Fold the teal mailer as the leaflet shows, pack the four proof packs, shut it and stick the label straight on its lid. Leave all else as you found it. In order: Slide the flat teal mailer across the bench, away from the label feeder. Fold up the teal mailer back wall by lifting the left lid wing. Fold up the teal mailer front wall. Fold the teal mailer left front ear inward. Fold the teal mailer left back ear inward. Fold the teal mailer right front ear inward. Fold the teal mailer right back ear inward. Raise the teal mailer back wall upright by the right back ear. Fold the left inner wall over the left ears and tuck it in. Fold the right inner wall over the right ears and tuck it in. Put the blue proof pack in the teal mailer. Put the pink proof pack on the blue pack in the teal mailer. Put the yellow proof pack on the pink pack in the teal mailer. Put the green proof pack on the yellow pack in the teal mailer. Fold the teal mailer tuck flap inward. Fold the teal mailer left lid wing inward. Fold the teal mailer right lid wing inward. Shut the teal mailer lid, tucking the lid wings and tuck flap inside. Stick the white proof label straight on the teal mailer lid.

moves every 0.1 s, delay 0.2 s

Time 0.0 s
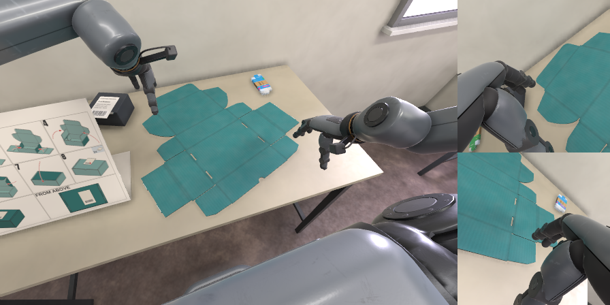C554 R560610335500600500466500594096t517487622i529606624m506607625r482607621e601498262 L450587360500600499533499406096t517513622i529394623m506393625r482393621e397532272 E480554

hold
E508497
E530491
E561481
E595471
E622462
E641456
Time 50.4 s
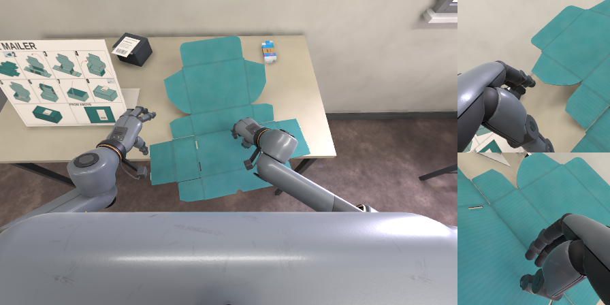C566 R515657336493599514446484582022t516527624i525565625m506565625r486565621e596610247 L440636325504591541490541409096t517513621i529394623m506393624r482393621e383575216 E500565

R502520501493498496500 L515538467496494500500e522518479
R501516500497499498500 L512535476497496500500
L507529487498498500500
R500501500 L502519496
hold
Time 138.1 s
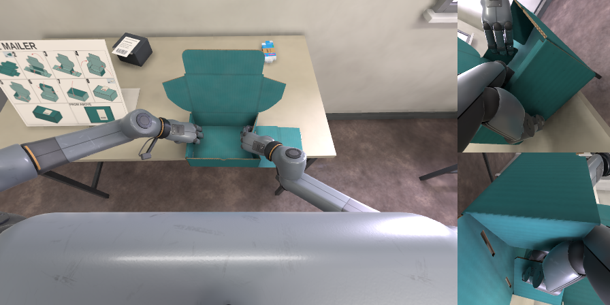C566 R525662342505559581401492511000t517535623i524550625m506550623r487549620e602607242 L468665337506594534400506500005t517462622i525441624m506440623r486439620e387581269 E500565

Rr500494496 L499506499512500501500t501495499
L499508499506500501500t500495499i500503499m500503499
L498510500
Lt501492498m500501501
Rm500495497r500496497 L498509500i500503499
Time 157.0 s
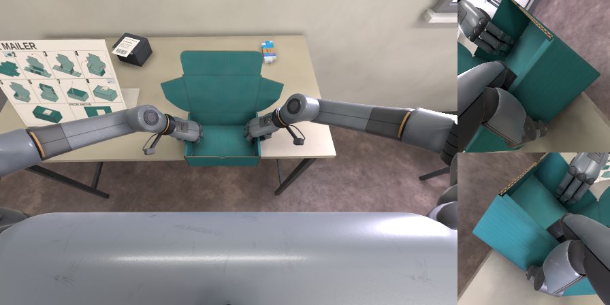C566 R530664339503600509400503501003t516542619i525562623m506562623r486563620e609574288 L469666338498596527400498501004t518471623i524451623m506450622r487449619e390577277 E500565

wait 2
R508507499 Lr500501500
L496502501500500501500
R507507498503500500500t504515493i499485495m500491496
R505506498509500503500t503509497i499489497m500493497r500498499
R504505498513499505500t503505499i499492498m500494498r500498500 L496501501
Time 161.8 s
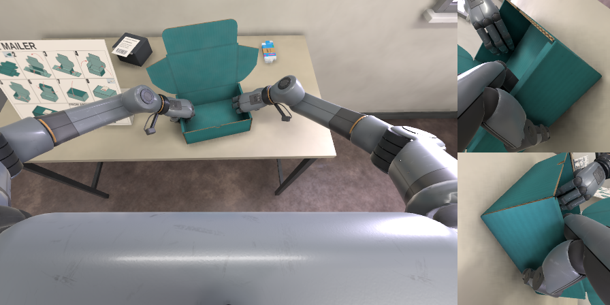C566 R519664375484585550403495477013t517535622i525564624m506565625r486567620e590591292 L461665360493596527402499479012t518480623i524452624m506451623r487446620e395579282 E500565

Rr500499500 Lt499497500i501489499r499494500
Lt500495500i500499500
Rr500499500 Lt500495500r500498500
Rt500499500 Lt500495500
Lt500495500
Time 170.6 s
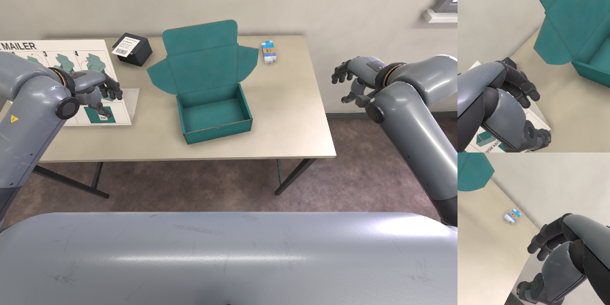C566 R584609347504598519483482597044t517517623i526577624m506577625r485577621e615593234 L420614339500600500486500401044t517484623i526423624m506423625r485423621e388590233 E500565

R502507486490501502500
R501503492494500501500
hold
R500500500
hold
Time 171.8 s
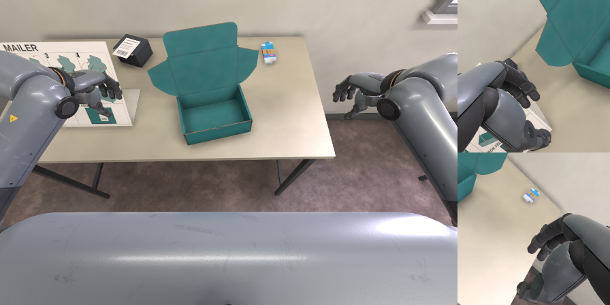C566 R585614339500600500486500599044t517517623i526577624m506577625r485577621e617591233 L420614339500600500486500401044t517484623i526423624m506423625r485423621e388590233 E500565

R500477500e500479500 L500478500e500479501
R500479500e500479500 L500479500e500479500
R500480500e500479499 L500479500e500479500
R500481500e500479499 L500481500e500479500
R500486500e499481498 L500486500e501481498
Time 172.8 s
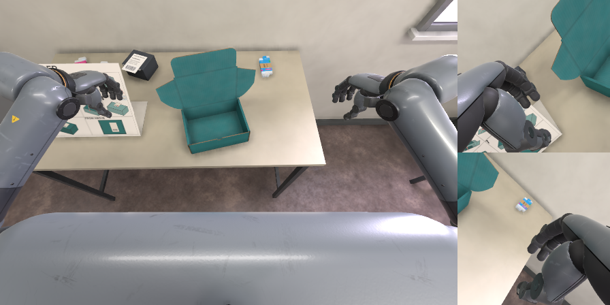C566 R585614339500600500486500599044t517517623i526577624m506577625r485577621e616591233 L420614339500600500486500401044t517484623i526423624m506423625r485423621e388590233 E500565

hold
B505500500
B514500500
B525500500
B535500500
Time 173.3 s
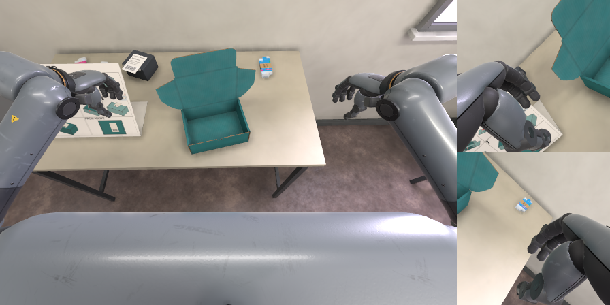C565 R585614339500600500486500599044t517517623i526577624m506577625r485577621e617591234 L420614339500600500486500401044t517484623i526423624m506423625r485423621e388591234 E500565

B545500500
B553500501
B559500501
B563500501
B567500500
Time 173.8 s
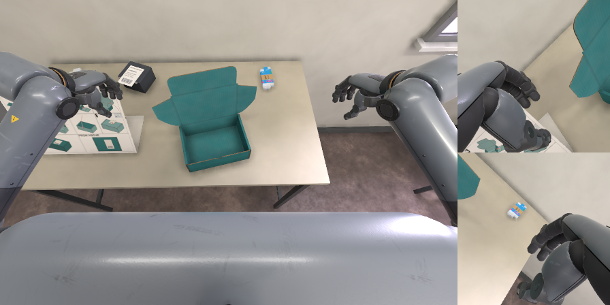C566 R585614339500600500486500599044t517517623i526577624m506577625r485577621e617591230 L420614339500600500486500401044t517484623i526423624m506423625r485423621e388590230 E500565

B568500500
B567500500
B564500500
B560500500
B554500500
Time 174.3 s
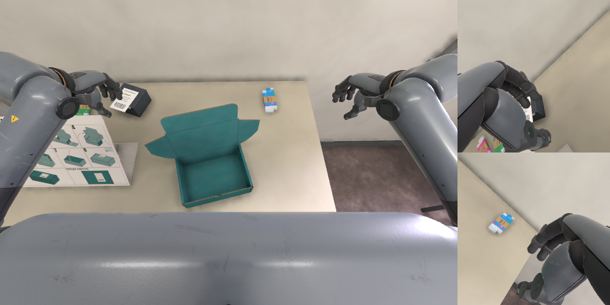C566 R585614339500600500486500599044t517517623i526577624m506577625r485577621e617591229 L420614339500600500486500401044t517484623i526423624m506423625r485423621e388590229 E500565

B546500500
B537500500
B527500500
B517500500
hold
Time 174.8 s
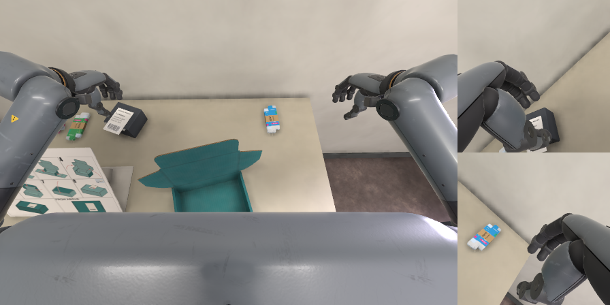C566 R585614338500600499486501599044t517517623i526577624m506577625r485577621e617591230 L420614339500600500486500401044t517484623i526423624m506423625r485423621e388590231 E500565

hold
B500500500
B501500504
B501500515
B500500530
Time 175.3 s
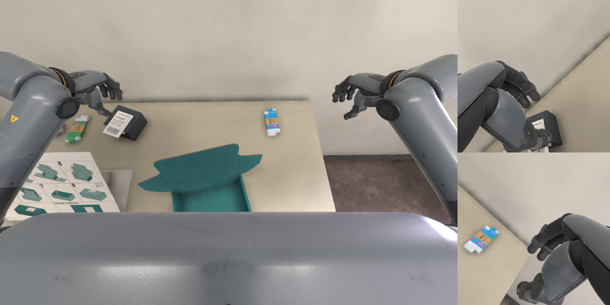C565 R585614339500600500486500599044t517517623i526577624m506577625r485577621e617591234 L420614339500600500486500401044t517484623i526423624m506423625r485423621e388590234 E500565

R499500501 B500500546
R497499499 L497500498 B500500558
B500500566
B500500572
R500500501 L500500500 B500500574
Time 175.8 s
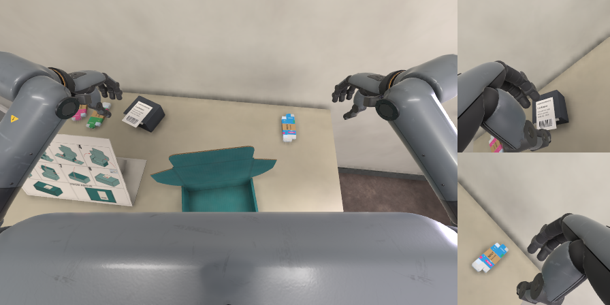C566 R585614339500600500486500599044t517517623i526577624m506577625r485577621e617591231 L420614339500600500486500401044t517484623i526423624m506423625r485423621e388590236 E500565

B500500574
B500500570
L500499499 B500500563
B500500553
B500500540
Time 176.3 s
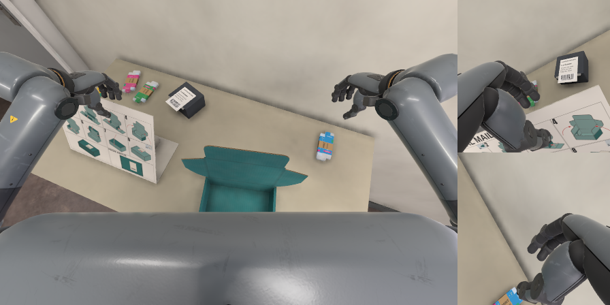C566 R585614339500600500486500599044t517517623i526577624m506577625r485577621e617591231 L419614339500600500486500401044t517484623i526423624m506423625r485423621e388590235 E500565

L502500501 B500500525
R502500499 B500500510
R503500499 L502499501
hold
hold
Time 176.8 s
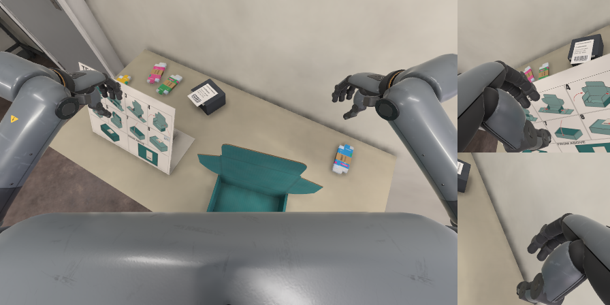C566 R585614339500600500486500599044t517517623i526577624m506577625r485577621e617591233 L420614339500600500486500401044t517484623i526423624m506423625r485423621e388590233 E500565

hold
hold
E499500
E485501
E457502
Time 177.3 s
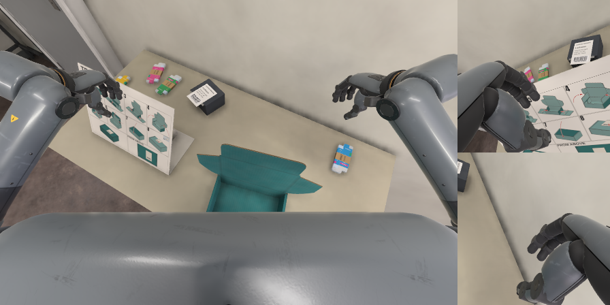C566 R585614339500600500486500599044t517517623i526577624m506577625r485577621e617591233 L420614339500600500486500401044t517484623i526423624m506423625r485423621e388590233 E500565

E422504
E392506
E376507
E376507
E393506
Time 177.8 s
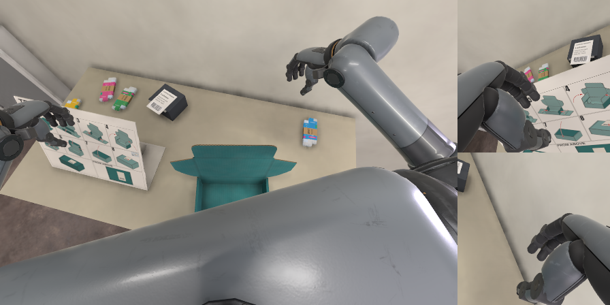C567 R546614360500600500454500589044t517517623i526577624m506577625r485577621e611591271 L390614306500600500520500402044t517484623i526423624m506423625r485423621e395590196 E481566

E424505
hold
hold
hold
hold
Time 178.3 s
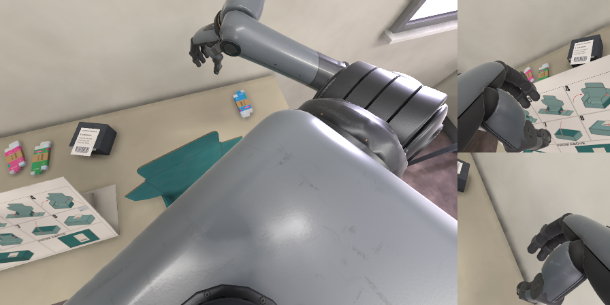C568 R486613367500600500420500559044t517517623i526577624m506577625r485577621e584591316 L371613250500600500561500421044t517484623i526423624m506423625r485423621e424590153 E454568

hold
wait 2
R504506503500496500500t500494500i500505500m500506500r500505500
R509514506500492500500t500488500i501511500m500511500r499511500
R514522510500488500500t500484500i501515500m500516500r499516500
R518528512500485501500t500485500i501515500m500515500r499515500
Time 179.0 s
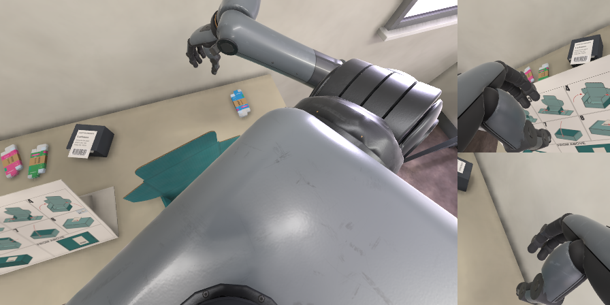C568 R486615368500600500417500555049t517514623i527580625m506580625r484580621e583590317 L370613248500600500562500422044t517484623i526423624m506423625r485423621e425590152 E454568

R519530513500483501500t500490500
R519531514500483500500
R519531514500483500500i500501500
R519530513500483500500
R519530513500483500500
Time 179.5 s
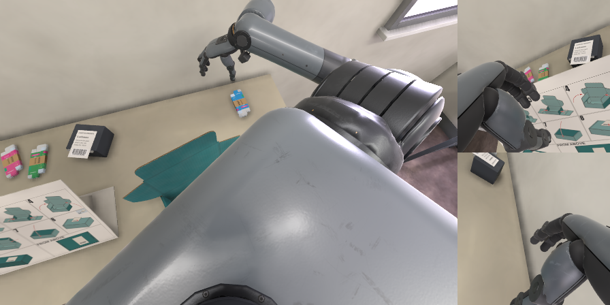C568 R495630375500600500404500529084t517497623i528597625m506597625r483597621e588588314 L370613248500600500562500422044t517484623i526423624m506423625r485423621e424590152 E454568

R519530513500483501500
R519530513500483501500
R519530513501483500500
R519532514501483500500
R518534514500482500500
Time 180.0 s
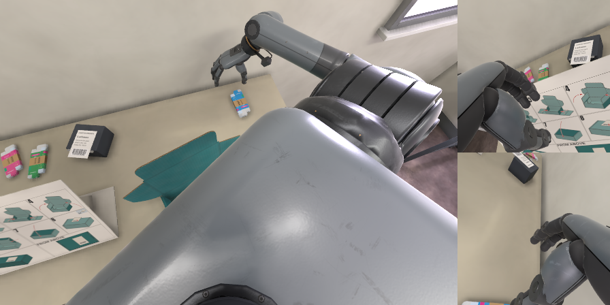C568 R505647382500600499400500498084t517496623i528597625m506597625r483597621e586587317 L370613248500600500562500422044t517484623i526423624m506423625r485423621e424590152 E454568

R517538513500483500500
R516541512501485500500
R512545508501489500500
R507545504501494499500
R503537501501497499500
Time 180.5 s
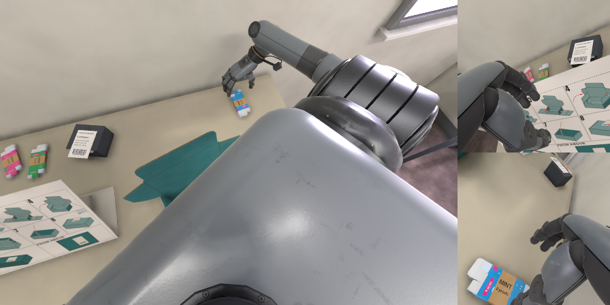C568 R515667389499600500405499469084t517496623i528597625m506597625r483597621e575591324 L370613248500600500562500422044t517484623i526423624m506423625r485423621e425590152 E454568

R501526501
R500514500
hold
hold
hold
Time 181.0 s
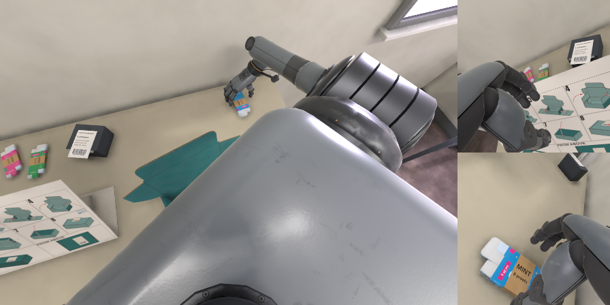C568 R516682389500600500406500465084t517497623i528597625m506597625r483597621e564596327 L370613248500600500562500422044t517484623i526423624m506423625r485423621e425590152 E454568

hold
R500500501
R501502501
R501505501
R501506500
R501505500
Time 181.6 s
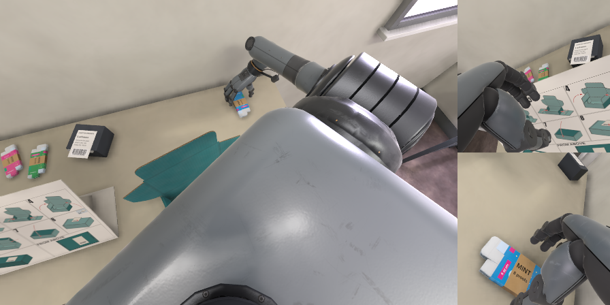C568 R516682390500600500406500465084t517497623i528597625m506597625r483597621e564596327 L370613248500600500562500422044t517484623i526423624m506423625r485423621e425590152 E454568

R501505500
R500506500
R499506500
R499505501
R500505501
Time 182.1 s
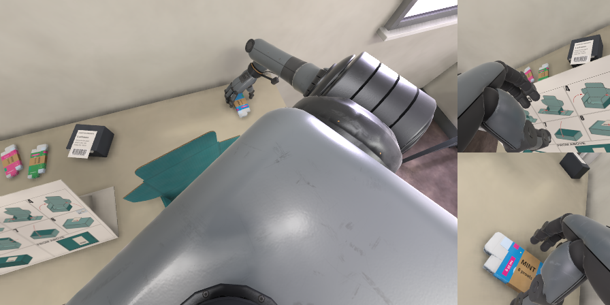C568 R517685390500600500406500465084t517497623i528597625m506597625r483597621e561597327 L370613248500600500562500422044t517484623i526423624m506423625r485423621e424590152 E454568

R501505500
R500505499
R500506500
R500506500
R500500500
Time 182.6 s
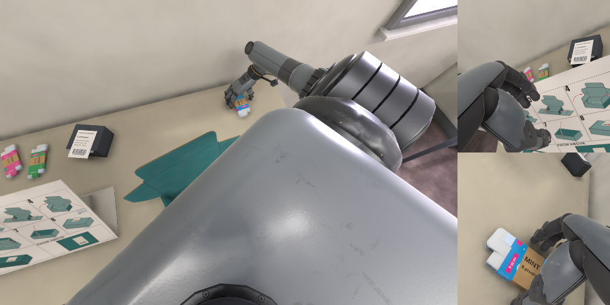C568 R517688390500600500406500465084t517497623i528597625m506597625r483597621e559598328 L370613248500600500562500422044t517484623i526423624m506423625r485423621e425590152 E454568

hold
hold
R501500500
hold
hold
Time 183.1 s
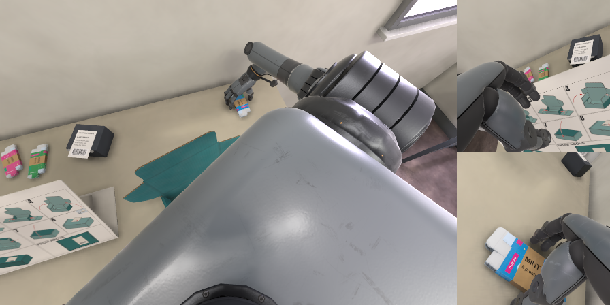C568 R516689390500600500406500465084t517496623i528597625m506597624r483597621e558598328 L370613248500600500562500422044t517484623i526423624m506423625r485423621e425590152 E454568

hold
R500501500
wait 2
Rt500507500i499494500m500494500r500495500
Rt500512500i499489500m500489500r501489500
Rt500513500i499488500m500488500r501488500
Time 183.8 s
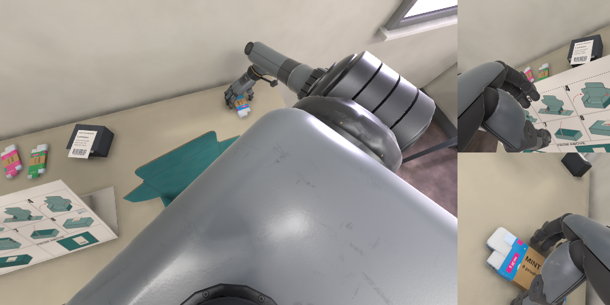C568 R517689390500600500406500465084t517497623i528597625m506597624r483597621e558598328 L370613248500600500562500422044t517484623i526423624m506423625r485423621e424590152 E454568

Rt500512500i499488500m500488500r501488500
Rt500510500i499490500m500488500r501490500
Rt500505500i500498500m500499500r500495500
Rt501510500i500497500m500502500r500499500
Rt501515499i500495500m500502500r500499500
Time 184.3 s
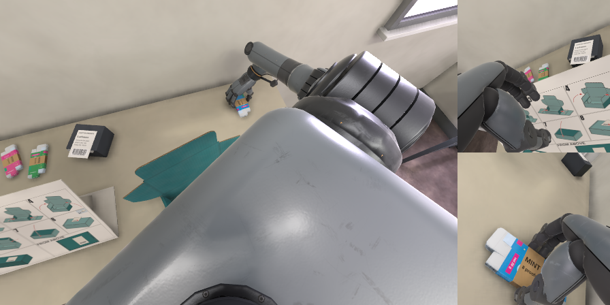C568 R517689390500600500406500465055t517510624i527582625m506581625r484581621e558598328 L370613248500600500562500422044t517484623i526423624m506423625r485423621e424590152 E454568

Rt501514499
Rt501514498i499492499m500496499
Ri499491499
Rm500496500
Rm500497500
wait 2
R500490500
R500478500
R500463500500501500500
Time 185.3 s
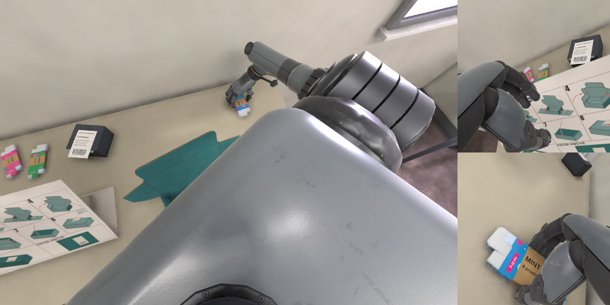C568 R517689390500600500406500465054t517512623i527582625m506582624r484582621e558598328 L370613248500600500562500422044t517484623i526423624m506423625r485423621e424590152 E454568

R499453498500502500500
R495449495500506500500
R490450492499510500500
R485453489499513500500
R482457487499516500500
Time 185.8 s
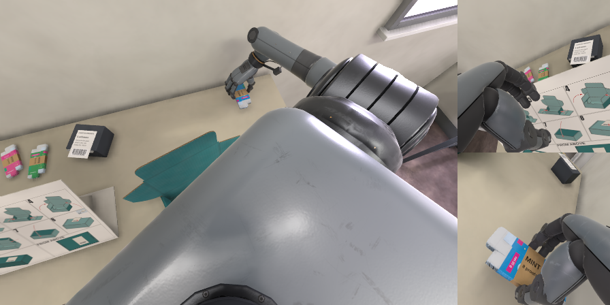C568 R516669389501600501405501469054t517512623i527582625m506582624r484582621e573593324 L370613248500600500562500422044t517484623i526423624m506423625r485423621e424590152 E454568

R480462485499518500500
R480464485500518501500
R480466485500518501500
R480467485500519500500
R479467485499519500500
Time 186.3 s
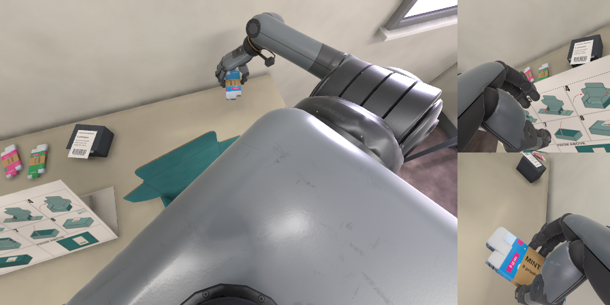C568 R506646382500600500400500498054t517512623i527582625m506582624r484582621e585587317 L370613248500600500562500422044t517484623i526423624m506423625r485423621e424590152 E454568

R479467485499519500500
R479467486500518500500
R480467485500518500500
R480466485499519500500
R481468486499518500500
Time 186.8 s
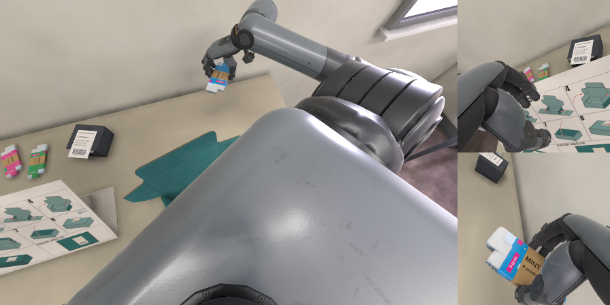C568 R495628374500600500405500532054t517512623i527582625m506582624r484582621e589586314 L370613248500600500562500422044t517484623i526423624m506423625r485423621e424590152 E454568

R484474488500514500500
R488482491500510500500
R494490496500506500500
R498497499t500514499m500498500
hold
